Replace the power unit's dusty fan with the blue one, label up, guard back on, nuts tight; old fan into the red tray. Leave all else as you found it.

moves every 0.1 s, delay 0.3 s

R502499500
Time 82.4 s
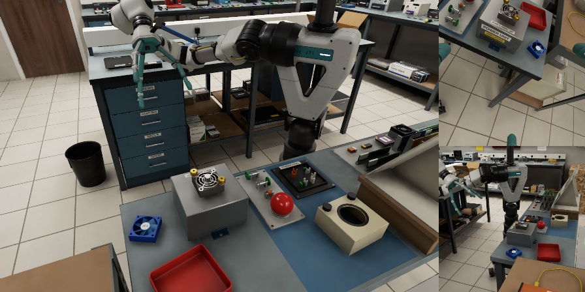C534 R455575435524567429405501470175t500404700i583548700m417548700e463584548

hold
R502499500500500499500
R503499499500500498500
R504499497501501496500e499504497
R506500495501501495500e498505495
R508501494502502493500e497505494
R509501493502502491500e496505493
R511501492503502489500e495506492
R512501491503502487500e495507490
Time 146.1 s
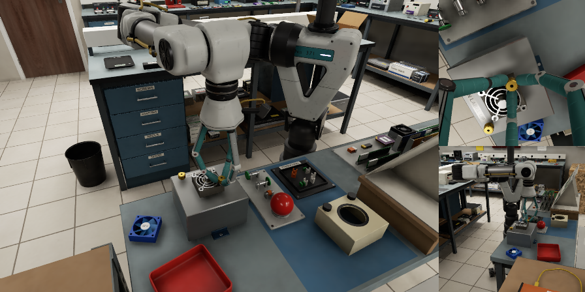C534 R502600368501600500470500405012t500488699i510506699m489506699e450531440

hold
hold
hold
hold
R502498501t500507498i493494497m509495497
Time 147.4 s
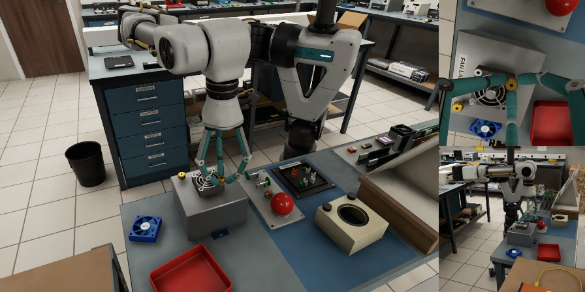C534 R502599368500600500510500400017t500485700i512507699m487508700e450532439

R502498500500568500500i502501500m499501500
R502499500500569500500t500499500e500492504
R501499500500569500500
R501499500500569500500
R502499501500569500500e501490504
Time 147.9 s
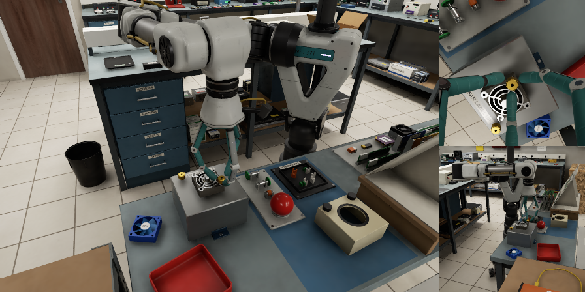C534 R502598368501600500433500426024t500481699i516509699m484509699e450530440

R501499501500569500500
R501499500500569500500
R502499500500569500500
R501499500501569500500e503489502
R501498500500569500500
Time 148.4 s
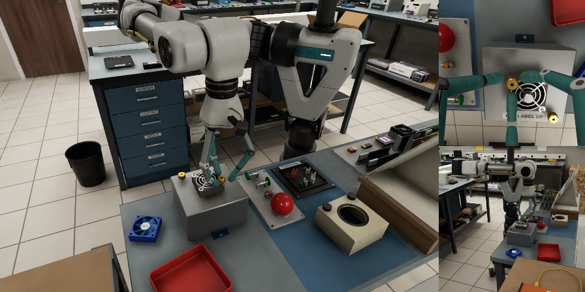C534 R502599368501600500402501521025t500481699i517510699m484509699e451525441

R502498501500570500500
R502499501500570500500
R502499500501569500500
R501499500501569500500e505488501
R501498500500569500500
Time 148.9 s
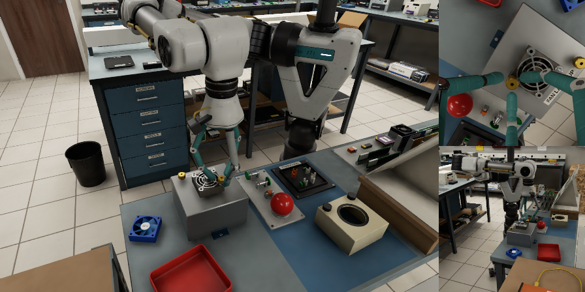C534 R502598368501600500469500595025t500481699i517510699m484509699e452520442

R501499501500569501500
R501499501500569500500
R502499500500569500500e506486502
R502499500500569500500
R502499500500569500500
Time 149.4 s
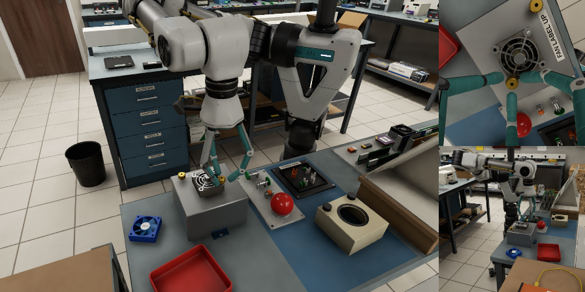C534 R502598368501600500566500575025t500481699i517510699m484509699e454515443

R502501501501568500500t500502500i499499500m501499500
R501501500500560500500t500504500i497498500m503498500e507487501
R501502500500547500500t500504500
R501500500500517500500t500504500i497498500m503498500
R501500501500486500500t500504500i497498500m503498500
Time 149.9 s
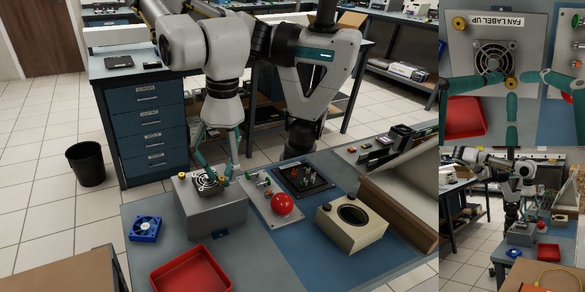C534 R502599368500600500598500481025t500481699i516510699m484509699e457509443

R501499500500458500500t500499500i497498500m503498500
R502499500500442500500i497498500m499501500
R502499500500435500500t500506498i496497498m505498498
R501499500500432500500t500512497i489493496m512494496e492516499
R500499500500431500500t500516495i484490493m517491493
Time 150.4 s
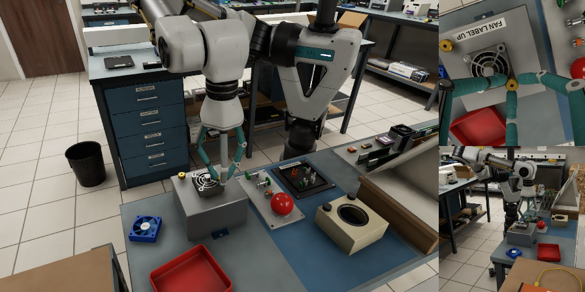C534 R502599368500600500594500465016t500486700i512507699m488506699e458508443

R502499501500431500500i484489493
R502499500499431500500t500513495
R502499501499431500500t500512496e494513500
R502499500499431500500
R502498500500431501500
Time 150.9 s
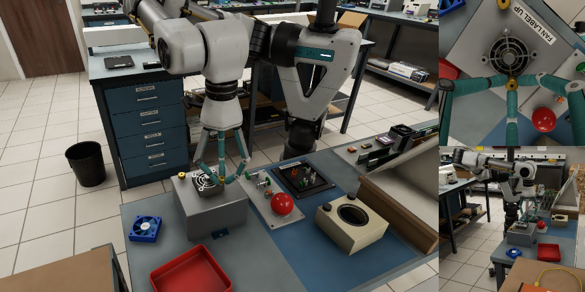C534 R502599368501600500579499561012t500487699i510508699m489506699e455515443

R502499500500431501500
R502499500500431500500e495512500
R502499500500431500500
R502499500500430500500
R502499500499430500500
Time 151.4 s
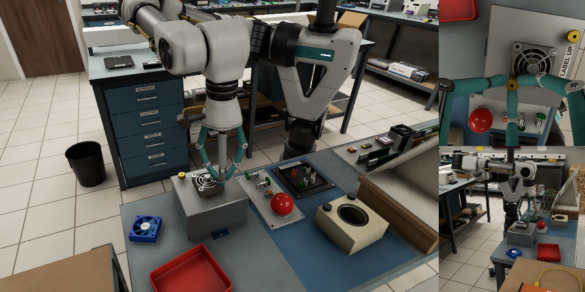C534 R502599368500600500488500599012t500488699i510508699m490507698e452520442

R502499500500431500500e495511501
R502498501500431500500
R502499500500431500500
R502499500500431500500
R502498500500431500500e497510500
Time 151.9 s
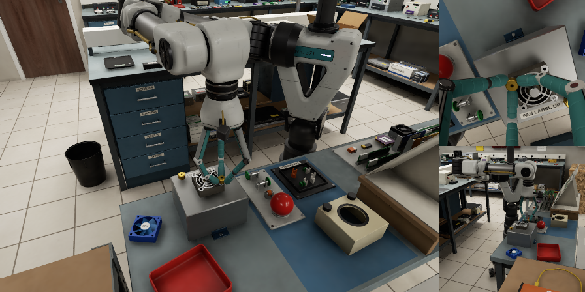C534 R502599368500600500408500539012t500488699i510508699m489507698e451525441

R502499501500431500500i486488493m517492493
R502499500500431500500
R502499501500431500500e497509501
R502498500500432500500
R502499500500440500500
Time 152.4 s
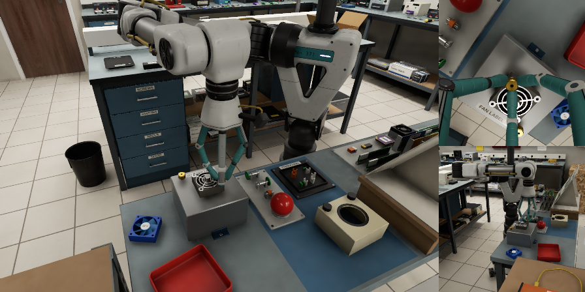C534 R502599368500600500420500441012t500488699i510508699m489507698e450529440

R502499500500451500500
R502499501500469500500
hold
hold
hold
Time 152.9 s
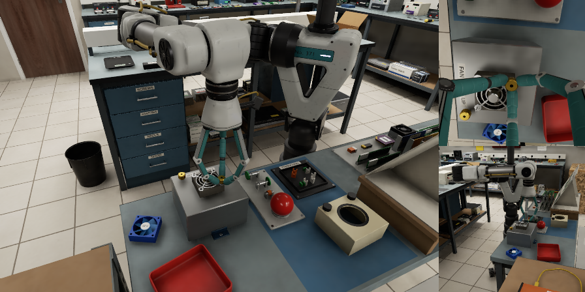C534 R502599368501600500501500400012t500487699i510507698m489507698e450533439

hold
R502498500t500506498i493494497m509496497
Rt500499500i500500501m500500501
R502497500i501500500m499500500
R501497501500502500500t500499500i501501500m499501500
R501497501500514500500t500498500i502501499m499501499e500496502
R501497500500529500500t500498500i502501500m499501500
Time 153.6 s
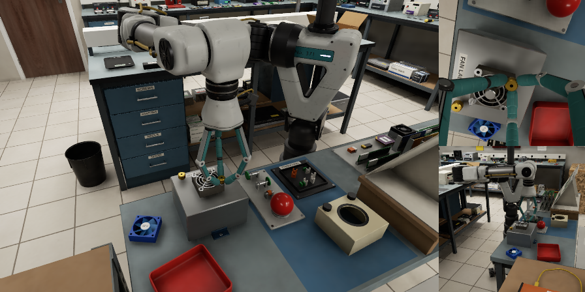C534 R502599368500600500514500401015t500486699i511508699m488507699e450533439

R502497500500546500500t500498500i502501500m498501500
R502498500500558500500t500498500i503501500m498501500
R501499500500565500500t500498500m498501500e500491504
R501499501500568500500t500498500i502500500
R501499501500569501500m499500500
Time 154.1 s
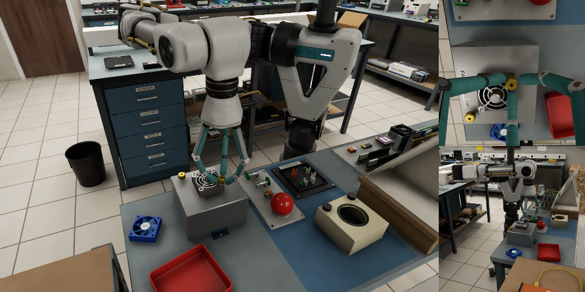C534 R502598368501600500477500403021t500483699i513510699m486509699e450532440

R501498501500569500500i501500501
R502499500500569500500
R502499500500569500500e502492502
R501499500500569500500
R501499500500569500500
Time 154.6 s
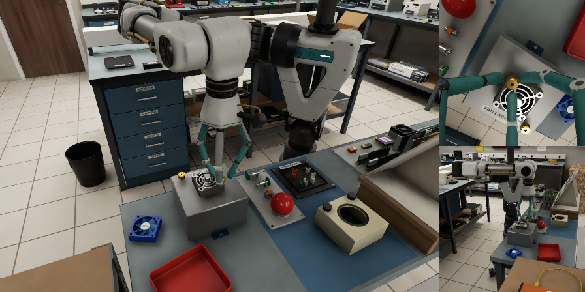C534 R502598368500600500405500469025t500481699i516510699m484510699e450528441

R502499501500569500500e502490503
R501499501500570500500
R502498500500570500500
R502499500500569500500e502490503
R501499500501569500500
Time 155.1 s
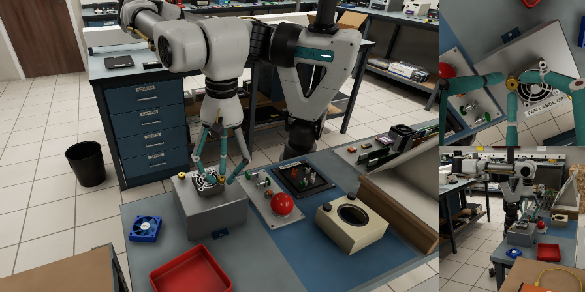C534 R502598368501600500425500567025t500481699i516510700m484510699e451524441

R502499500501569500500
R502499501500569500500e505488501
R501499501500569500500
R501499501500569500500
R501499501500569500500e505488502
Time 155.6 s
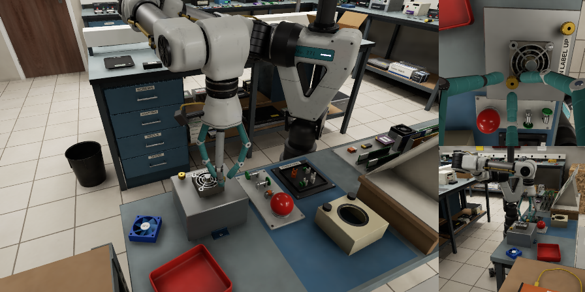C534 R502598368501600500520500598025t500481699i516510700m484510699e453519442

R501499500500569500500
R502498500500569500500
R502499500500569500500e507485502
R502501500501568500500t500502501i497498500m501499501
R501501500501560500500t500504501i496497500m503498501
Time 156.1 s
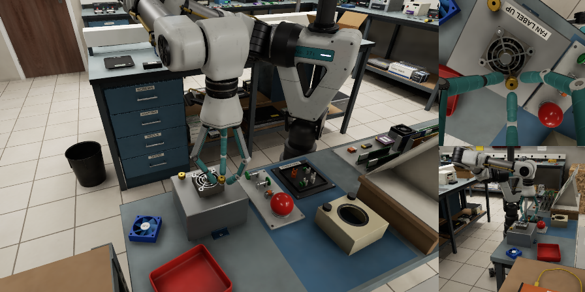C534 R502599368500600500595500532025t500481699i516510700m484510699e455513443

R501501500500547500500t500505500i495497500m504498500
R501500500500517500500t500506500i495497500m505497500
R502500501500486500500t500506500i499499500m505497500
R502500500500458500500t500502499i498499499m501499499
R501500500500442500500t500507497i492495497m507496497e492514500
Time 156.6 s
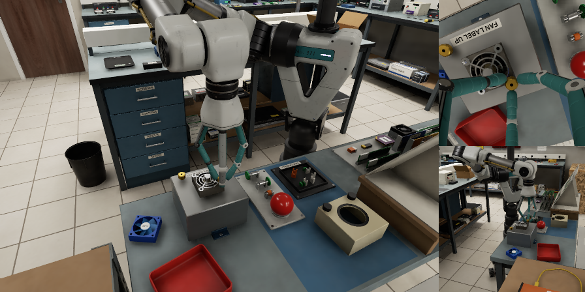C534 R502599368500600500585500448017t500485700i512507700m487508700e458507443

R501499500500435500500t500512495i486491494m514493494
R502499500500432500500t500515494i482488492m518491492
R502498500499431500500t500514495
R502498500499431500500m518492493e493515499
R502498501499431500500
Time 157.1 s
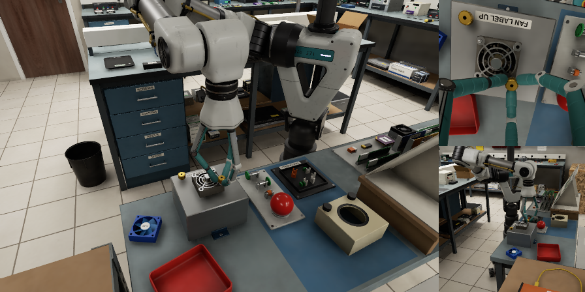C534 R502599368500600500599499513013t500487699i510507699m488506699e456510443

R502498501500431501500
R502498500500431500500
R502498500500431500500e495513499
R502498500500431500500
R502498501499431500500
